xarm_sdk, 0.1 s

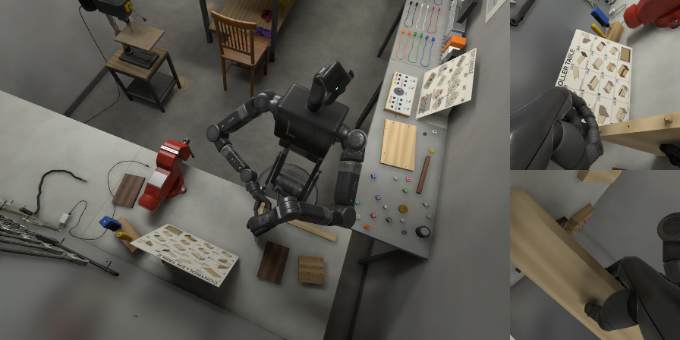R 478 14 162, 96 28 2, -28 95 -15, 9, tips 15 39 124, 20 64 125, 4 62 124, -13 60 121, -28 61 109. L 538 36 276, 19 3 -98, -64 76 -10, 0, tips 17 -42 105, 20 -51 106, 7 -45 63, -10 -43 56, -22 -42 51. Base. Camera 725 145 1380, -35 -21 -91, -51 86 -1
right.set_servo_cartesian([477.7, 13.7, 161.8, -82.1, 81.5, -65.8])
right.set_gripper_position(77)
right.move_thumb(15.1, 39.2, 123.7)
right.move_index(20.0, 63.6, 124.6)
right.move_middle(4.3, 62.1, 124.4)
right.move_ring(-12.5, 60.0, 120.9)
right.move_little(-27.6, 60.8, 108.7)
left.set_servo_cartesian([537.5, 36.1, 276.4, -174.1, 9.3, -139.2])
left.set_gripper_position(0)
left.move_thumb(17.0, -41.5, 104.9)
left.move_index(19.6, -51.1, 106.2)
left.move_middle(6.6, -44.9, 62.7)
left.move_ring(-10.0, -43.1, 55.7)
left.move_little(-21.8, -42.2, 51.0)
base.move(0.0, 0.0, 0.0)

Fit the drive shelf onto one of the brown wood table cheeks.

right.set_servo_cartesian([477.7, 13.0, 157.8, -85.2, 81.6, -69.0])
right.set_gripper_position(0)
right.move_thumb(23.9, 78.0, 100.7)
right.move_index(19.9, 36.8, 112.7)
right.move_middle(4.4, 54.5, 121.1)
right.move_ring(-12.3, 56.1, 119.3)
right.move_little(-27.5, 60.9, 108.7)
left.set_servo_cartesian([538.6, 35.9, 284.3, -174.9, 9.4, -139.4])
left.move_thumb(21.0, -58.5, 92.9)
left.move_index(23.6, -35.1, 94.2)
left.move_middle(6.6, -44.9, 64.7)
left.move_ring(-10.0, -42.1, 57.7)
left.move_little(-21.4, -41.9, 51.4)
base.move(0.0, 0.1, 0.0)
